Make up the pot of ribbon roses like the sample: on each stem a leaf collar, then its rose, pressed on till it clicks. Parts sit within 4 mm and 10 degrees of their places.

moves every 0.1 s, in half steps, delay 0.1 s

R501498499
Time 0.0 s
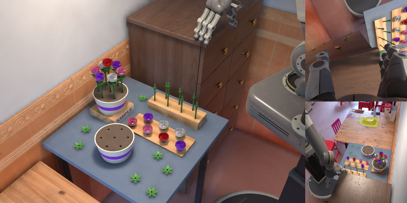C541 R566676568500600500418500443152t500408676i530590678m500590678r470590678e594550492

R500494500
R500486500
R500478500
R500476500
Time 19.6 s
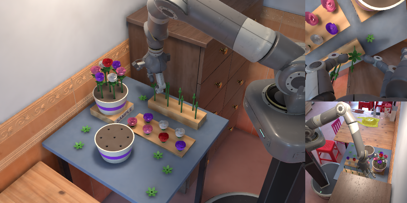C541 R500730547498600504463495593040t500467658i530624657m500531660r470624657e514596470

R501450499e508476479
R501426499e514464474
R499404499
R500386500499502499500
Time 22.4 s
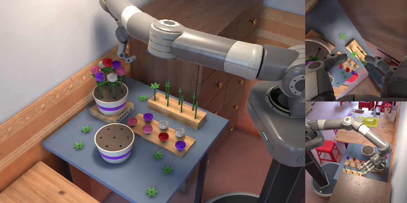C541 R483699560541591505589459520045t500465658i530629652m500533660r470624657e506631476

R519498509i500503497
R503484486i500505496
R492498480t500499501i500505496m500501501
R493510490i500505496
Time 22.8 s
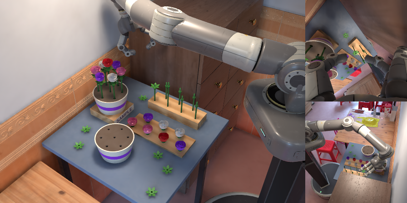C541 R485698564529595492594473522047t500464658i530618663m500534660r470625656e509624482

R502514496496498504500i500505496
R502510490494500508500i500504496
R503514492492500512500
R506522500490500515500i500503497
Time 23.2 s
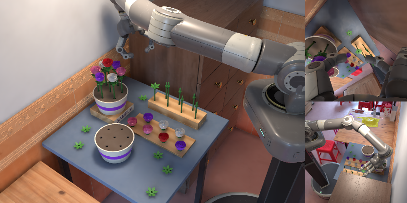C541 R484700561525596489594478524048t500463659i530622659m500535661r470625656e508623480

R506526500487500518500i500503497
R507526499487500521500
R506532497487500521500
R504542499487500518500i500503497
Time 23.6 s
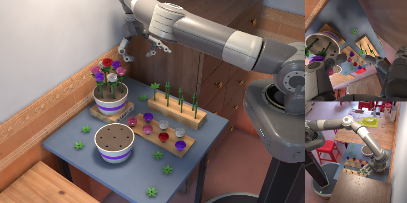C541 R485706560512597480596493526048t500463659i530620661m500535661r470625656e510621483

R506556500490500512500
R501568499i500503497
R500576500499498501500i500503497
R499578499i500503497e498550504
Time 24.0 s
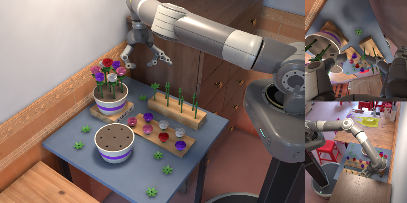C541 R485718560503596473596504526048t500463659i530619662m500535661r470625656e512626488

R500578500501496501500i500503497e497554503
R501578499i500503497
R501576499501498501500
R500570500501496501500i500505496
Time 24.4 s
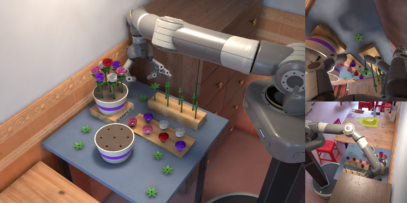C541 R485735560504596472596505529048t500463659i530616664m500535661r470625656e512637490

R500558500i500506495
R500540500i500506495
R500522500i500505496
Ri500505496
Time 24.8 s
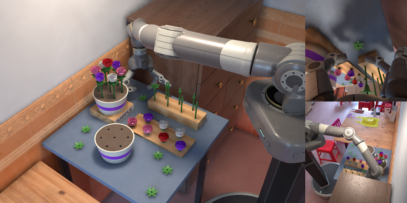C541 R485748560504596473595505531048t500463659i530619662m500535661r470625656e513645492

Ri500505496
hold
hold
R501506501500500497500
